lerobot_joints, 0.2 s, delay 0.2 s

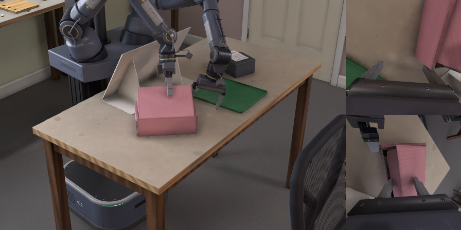R joints -32 52 -11 102 -56 38 20, 505 -84 927, 32 -26 -91, 70 -58 41, 55. L joints 5 73 22 63 -32 61 -14, 563 63 841, -18 -22 -96, -61 -74 28, 110. Torso joints 587. Base. Camera 1837 -1409 1897, -61 62 -50, 71 70 0
{"right_j1.pos": -32.2, "right_j2.pos": 51.8, "right_j3.pos": -11.5, "right_j4.pos": 101.7, "right_j5.pos": -56.2, "right_j6.pos": 37.9, "right_j7.pos": 20.3, "right_grip.pos": 50, "left_j1.pos": 5.1, "left_j2.pos": 73.0, "left_j3.pos": 22.1, "left_j4.pos": 63.3, "left_j5.pos": -32.2, "left_j6.pos": 60.9, "left_j7.pos": -14.1, "left_grip.pos": 100, "t1.pos": 587.1, "forward.pos": 0.0, "left.pos": 0.0, "turn_left.pos": 0.0}

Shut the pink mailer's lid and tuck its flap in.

{"right_j1.pos": -27.2, "right_j2.pos": 52.0, "right_j3.pos": -7.0, "right_j4.pos": 100.4, "right_j5.pos": -51.4, "right_j6.pos": 38.2, "right_j7.pos": 14.2, "right_grip.pos": 50, "left_j1.pos": 5.1, "left_j2.pos": 73.0, "left_j3.pos": 22.2, "left_j4.pos": 63.3, "left_j5.pos": -32.2, "left_j6.pos": 60.9, "left_j7.pos": -14.1, "left_grip.pos": 100, "t1.pos": 587.1, "forward.pos": 0.0, "left.pos": -0.1, "turn_left.pos": 0.0}
